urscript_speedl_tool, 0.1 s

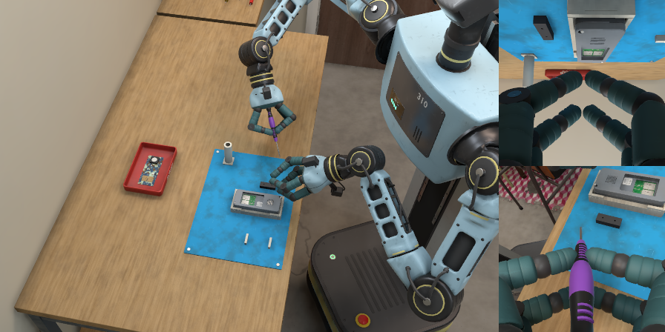R 65 1057 917, 22 66 -72, -97 13 -18, 3, tips 18 -10 107, 19 9 108, -19 5 109, -19 -5 109. L 70 1045 771, -81 56 15, -19 0 -98, 1, tips 19 10 130, 19 -7 128, -19 -8 129, -19 9 129. Base. Camera 1135, 0 79 62, 100 0 0

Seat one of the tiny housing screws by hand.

speedl(in_tool([-0.019, -0.014, -0.023, 0.00, 0.00, 0.00]), a=5) # right
rq_move(255) # right
set_thumb([0.000, 0.000, 0.000]) # right
set_index([0.000, 0.000, 0.010]) # right
set_middle([0.000, 0.000, 0.000]) # right
set_ring([0.000, 0.000, 0.000]) # right
speedl(in_tool([-0.017, -0.002, -0.003, 0.00, 0.74, 0.03]), a=5) # left
rq_move(255) # left
set_thumb([0.000, -0.079, -0.056]) # left
set_index([0.000, 0.111, -0.091]) # left
set_middle([0.000, 0.108, -0.091]) # left
set_ring([0.000, -0.109, -0.091]) # left
set_base([0.000, 0.000, 0.00])
